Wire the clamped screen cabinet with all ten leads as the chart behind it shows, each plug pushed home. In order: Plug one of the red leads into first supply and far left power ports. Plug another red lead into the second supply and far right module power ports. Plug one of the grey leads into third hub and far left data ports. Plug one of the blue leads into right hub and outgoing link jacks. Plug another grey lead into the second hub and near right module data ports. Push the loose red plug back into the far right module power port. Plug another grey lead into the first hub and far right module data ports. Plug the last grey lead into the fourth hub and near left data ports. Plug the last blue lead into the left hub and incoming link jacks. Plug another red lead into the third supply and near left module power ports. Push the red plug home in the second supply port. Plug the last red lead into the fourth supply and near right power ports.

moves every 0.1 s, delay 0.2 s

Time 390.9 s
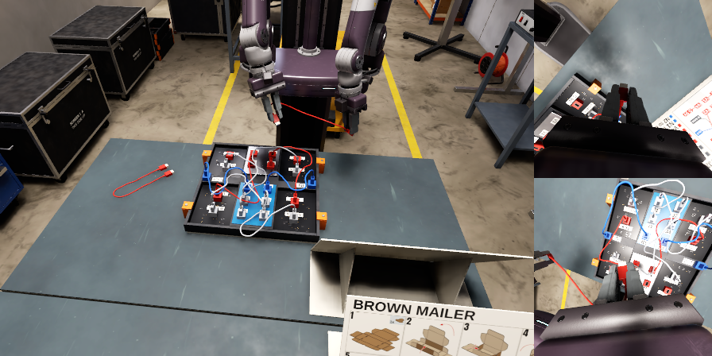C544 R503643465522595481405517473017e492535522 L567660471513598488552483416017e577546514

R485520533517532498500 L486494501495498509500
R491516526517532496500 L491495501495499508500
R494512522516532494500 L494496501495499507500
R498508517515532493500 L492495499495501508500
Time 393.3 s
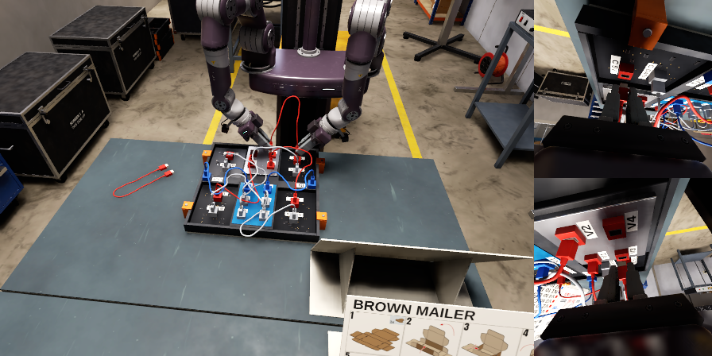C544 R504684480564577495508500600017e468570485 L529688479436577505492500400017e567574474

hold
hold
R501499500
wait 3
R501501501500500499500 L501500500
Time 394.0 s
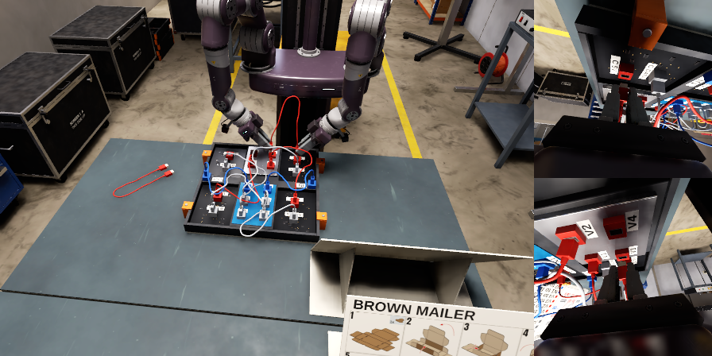C544 R504684479564577495508500600017e468570485 L529688479436577505492500400017e567574474

R503502501 L502503500500501500500
R504503501500501499500 L503505500501502500500
R505503501 L503505500501502500500
R504504501 L502504500
R502504501 L501504501
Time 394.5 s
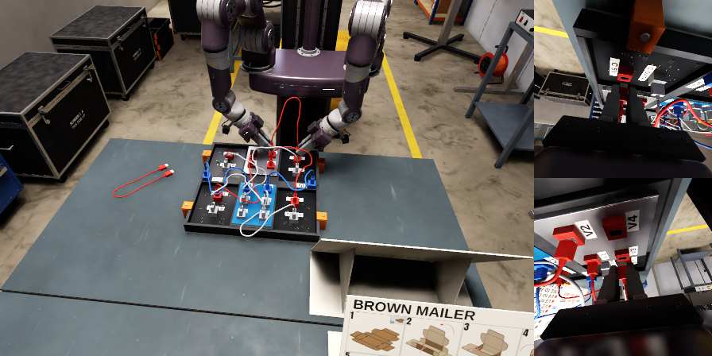C544 R505685479565576495509500600017e468572484 L530690479436576507490501400017e567576472

R500503501 L501504501
R500503501 L501503501
R501503501 L500503501
R501503501 L501504501
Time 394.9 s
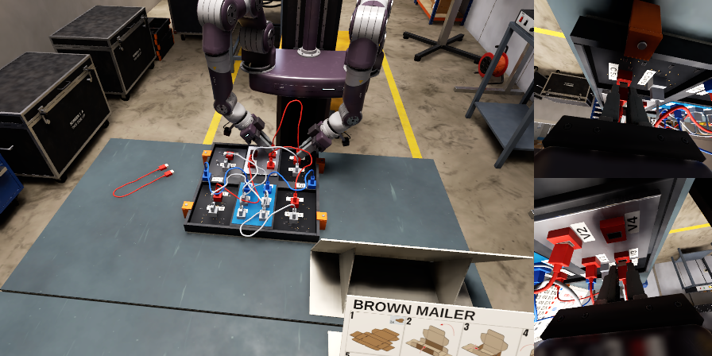C544 R506687479565576495509500600017e468574483 L530692478436576507490501401017e567578472

R502504501 L501503501
hold
hold
hold
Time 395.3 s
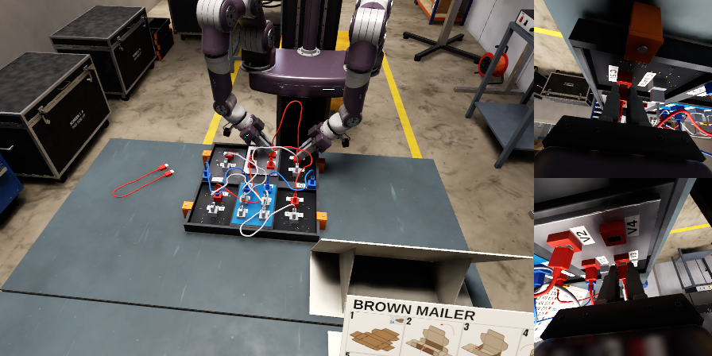C544 R506688480565576494509500600017e468574483 L530693479435576507490501401017e567579471

hold
R502503500 L500503501
R502504500 L500505501
R502505500 L500505501
R502505500 L500506500
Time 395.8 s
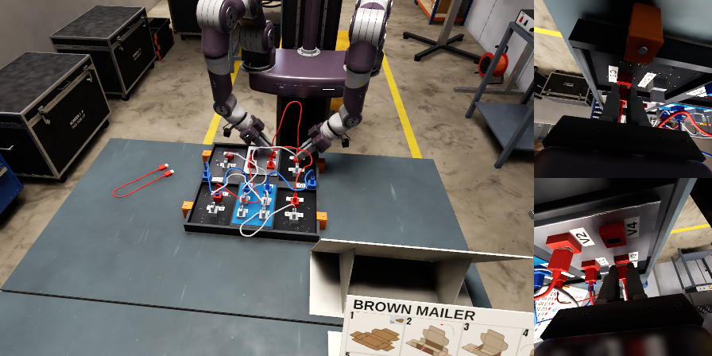C544 R506688480565576494509500600017e467575483 L530693479435576507490500401017e567579471

R502506500 L500506500
R502507500 L500507500
R502505500 L500505500
R502505500 L500505501
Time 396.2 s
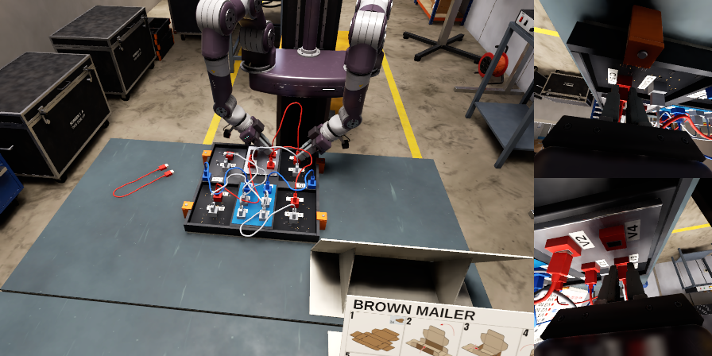C544 R506689480565576495509500600017e467576482 L530694479435576507490501401017e567581470

hold
R502506500
hold
R500500500500500500500 L500500500500500500500
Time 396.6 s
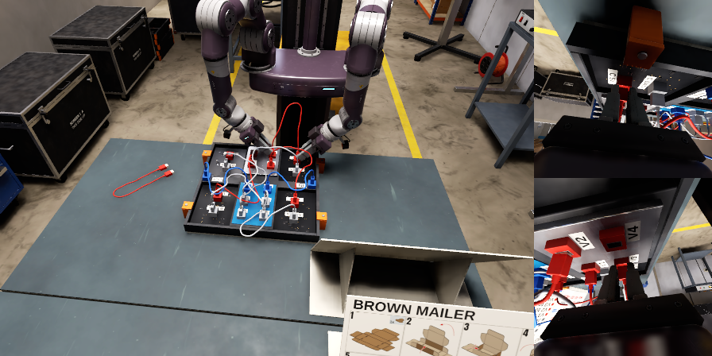C544 R506689480566575494509500600017e467577482 L530694479435576507490500400017e568581470

R501500500500500501500 L500500500500500499500
hold
hold
hold
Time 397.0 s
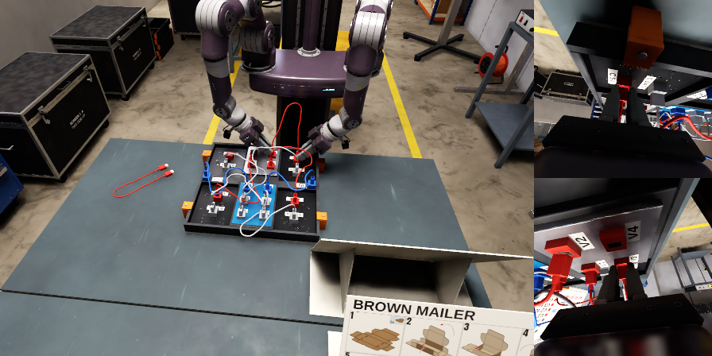C544 R506689480566575495509499600017e467576482 L530694479435576507490501401017e567581471

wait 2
R502500500500500501500 L501501501500500499500
L500502501
L501504501
L501505501
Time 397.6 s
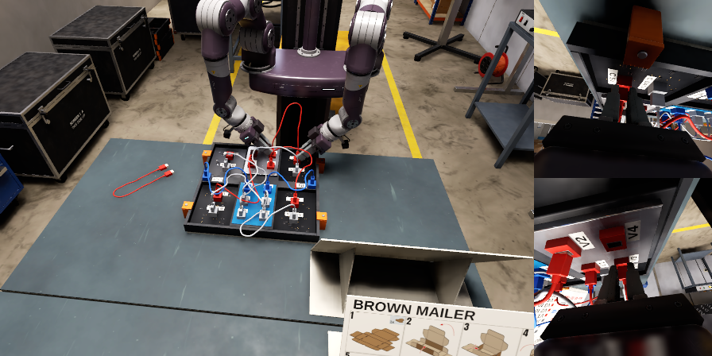C544 R506689480565576495509499600017e468576482 L530694479436576507490501401017e567580471

hold
hold
L500503501
R502500500500500501513 L500501501500501499513
L500500501
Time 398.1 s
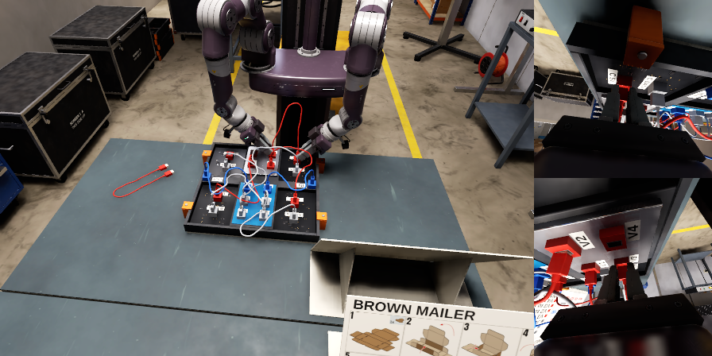C544 R506689480565576495509499600017e468576482 L530694479435576507490501401017e567581470

R502499500 L501499500
hold
R499498501 L501498501
R496493501 L504493501
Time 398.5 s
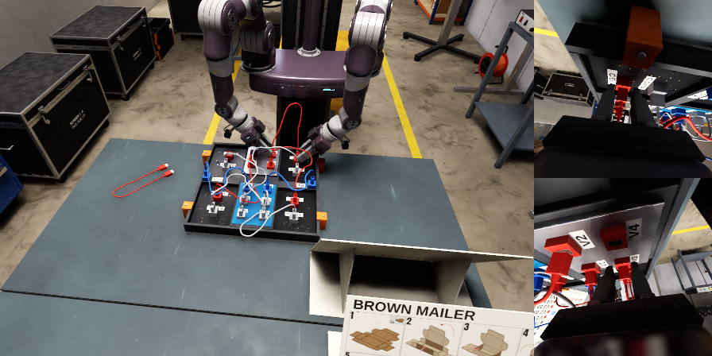C544 R506689479564577495509499600030e469575482 L531694478436576508489501401030e567580471

R492487502 L509487500
R489482502 L513482500
R485479502500500500506 L514480500
R476482501 L509486500
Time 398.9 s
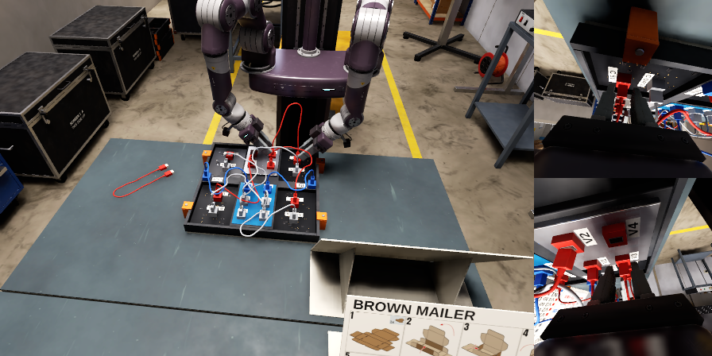C544 R504685480564577495509499600030e466571485 L533691478436576508489501401030e571576472

R465487499
R456491491
R457494483
R474500475
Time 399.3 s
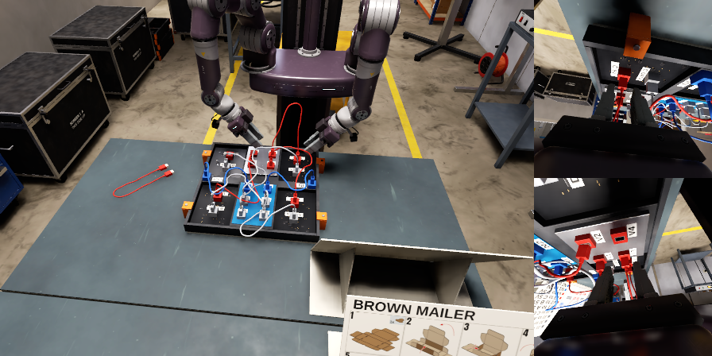C544 R491678479564576495509500600036e458565490 L536686478436576508489501401030e573572472

R493505471
R505509477
R509510487
R506507495
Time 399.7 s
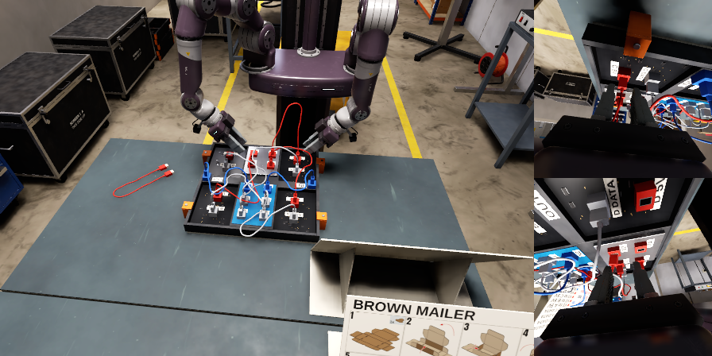C544 R482679468564576496508499600036e456569486 L536686478436576508489501401030e573572472

hold
hold
hold
hold
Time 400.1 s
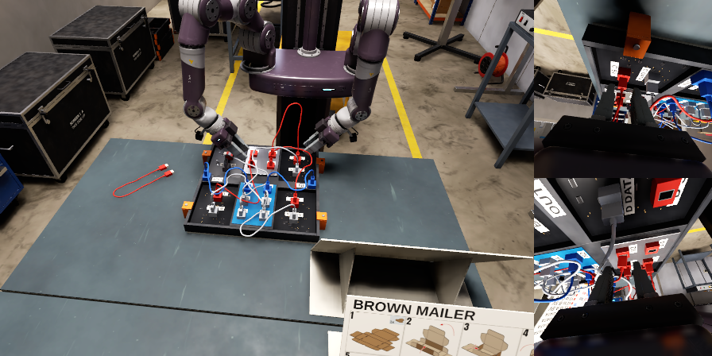C544 R484682466564577495509499600036e457570485 L536686478436576508489501401030e573572472

hold
hold
L501499500
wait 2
L501500501
hold
R501500501
R503503502
